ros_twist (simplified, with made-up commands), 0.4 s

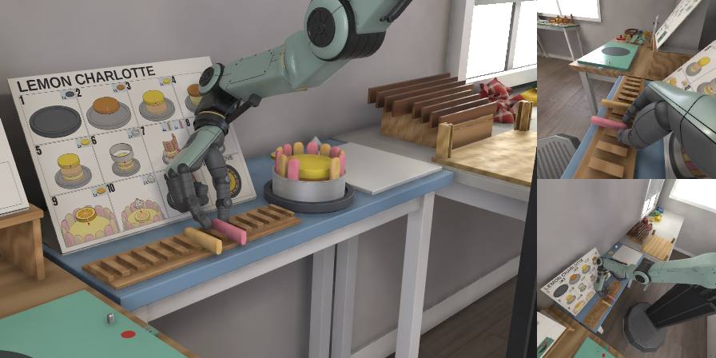R 371 -366 35, -23 44 -87, 90 43 -3, 7, tips 19 38 149, 21 74 150, 8 52 89, -13 48 80. Base. Camera 589 749 486, -26 -91 -32, -96 27 2

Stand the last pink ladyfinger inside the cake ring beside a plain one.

twist: {linear: {x: -0.001, y: 0.002, z: 0.000}, angular: {x: 0.00, y: 0.00, z: 0.00}}
gripper: {position: 0.000}
thumb: {thumb_x: 0.000, thumb_y: 0.012, thumb_z: 0.000}
index: {index_x: 0.003, index_y: -0.013, index_z: 0.000}
middle: {middle_x: 0.000, middle_y: 0.000, middle_z: 0.000}
ring: {ring_x: 0.000, ring_y: 0.000, ring_z: 0.000}
cmd_vel: {linear: {x: 0.000, y: 0.000}, angular: {z: 0.000}}
